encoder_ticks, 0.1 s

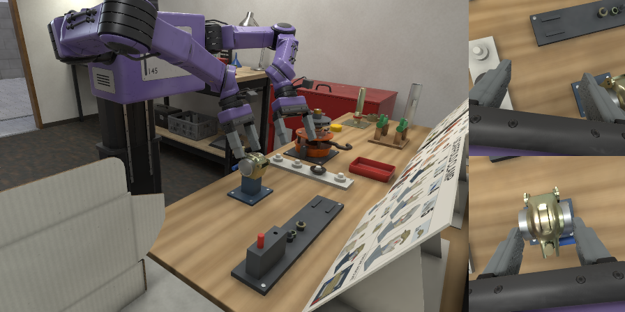R joints 101 13 67 116 -91 -88 -43, 421 24 135, 46 -1 -89, -1 -100 0, 66. L joints 99 61 66 126 39 57 39, 509 155 158, 53 -25 -81, -43 -90 0, 90. Torso joints 792. Base. Camera 885 -646 460, -56 73 -39, 79 62 4
3202,2191,2806,3368,1017,1042,1561,66,3169,2739,2801,3476,2492,2697,2491,90,792,0,0,2048

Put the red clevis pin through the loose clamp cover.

3236,2206,2821,3393,1055,1033,1558,66,3143,2647,2811,3407,2494,2678,2513,50,792,0,0,2048
